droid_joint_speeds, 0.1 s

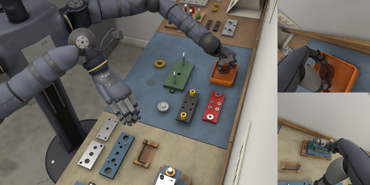R joints 103 10 -76 85 -115 97 -110, 573 37 312, 0 0 -100, 100 0 0, 96, tips 15 -12 123, 21 106 124, 4 106 125, -13 107 122, -28 104 102. L joints 87 63 -102 68 55 -75 94, 572 613 53, 1 2 -100, -18 -98 -2, 40, tips 15 -20 125, 24 -74 126, 7 -76 125, -10 -43 56, -22 -42 51. Torso joints 714. Camera 1002 -218 915, -54 40 -74, 68 73 -10

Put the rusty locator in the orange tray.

[0.00, 0.00, 0.00, 0.00, 0.00, 0.00, 0.00, 0.00, 0.000, 0.000, 0.000, 0.000, 0.000, 0.000, 0.000, 0.000, 0.000, 0.000, 0.000, 0.000, 0.000, 0.000, 0.000, -0.12, -0.04, 0.00, -0.06, -0.02, 0.10, 0.06, 0.73, 0.000, 0.000, 0.000, 0.000, 0.000, 0.000, 0.000, 0.000, 0.000, 0.000, 0.000, 0.000, 0.000, 0.000, 0.000, 0.000]
